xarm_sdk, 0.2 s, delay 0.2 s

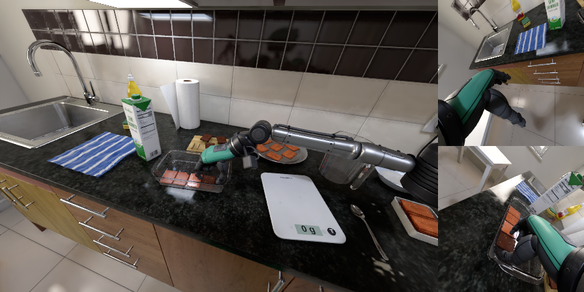R 496 -128 935, 7 10 -99, 47 88 12, 29, tips 15 16 124, 15 78 125, 7 44 73, -10 41 64, -21 38 58. L 350 426 1137, 0 0 -100, -100 0 0, 96, tips 15 12 123, 21 -106 124, 4 -106 125, -13 -107 122, -28 -104 102. Base. Head -19 25. Camera 154 -29 1294, 78 -29 -55, -32 -95 5
right.set_servo_cartesian([495.9, -127.7, 934.7, 172.8, 0.8, 151.8])
right.set_gripper_position(259)
right.move_thumb(15.1, 16.4, 124.2)
right.move_index(14.9, 77.6, 125.3)
right.move_middle(6.5, 43.6, 73.4)
right.move_ring(-10.2, 41.0, 63.7)
right.move_little(-21.4, 38.3, 57.7)
left.set_servo_cartesian([350.5, 426.1, 1137.3, 180.0, 0.0, -90.1])
left.set_gripper_position(850)
left.move_thumb(15.0, 12.0, 123.1)
left.move_index(21.1, -105.7, 124.2)
left.move_middle(4.0, -106.2, 125.3)
left.move_ring(-12.6, -106.9, 121.5)
left.move_little(-28.2, -104.4, 102.2)
base.move(0.0, 0.0, 0.0)
head.move(-18.6, 25.3)

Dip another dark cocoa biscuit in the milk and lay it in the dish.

right.set_servo_cartesian([499.3, -121.2, 934.7, 172.8, 0.8, 151.8])
right.set_gripper_position(262)
right.move_thumb(15.1, 16.3, 124.2)
right.move_index(14.9, 77.2, 125.3)
right.move_middle(6.5, 43.6, 73.9)
right.move_ring(-10.2, 40.0, 65.6)
right.move_little(-21.3, 38.4, 58.3)
left.set_servo_cartesian([350.5, 426.2, 1137.3, 180.0, 0.0, -90.0])
